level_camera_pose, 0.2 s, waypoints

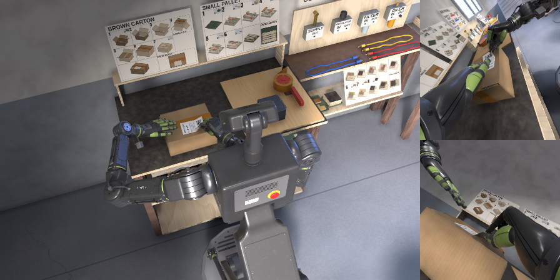R -116 1346 1198, -63 48 61, -33 -88 35, 0, tips 15 41 124, 17 51 125, 7 45 63, -11 43 56, -22 42 51. L -315 1358 1127, 19 97 14, -80 23 -56, 28, tips 56 -104 74, 26 -141 100, 4 -154 102, -18 -145 97, -40 -124 85. Base. Camera 1481, -4 77 63, 100 6 0
R471837550437548561467412535000t500500500i500500500m500500500r500500500l500500500 L421839532519597514420523444028t500500500i500500500m500500500r500500500l500500500 B500500500

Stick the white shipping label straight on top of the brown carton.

R471837550437548561467412536000t500510496i502491497 L430842535519597514420523444029t499500500i500497496
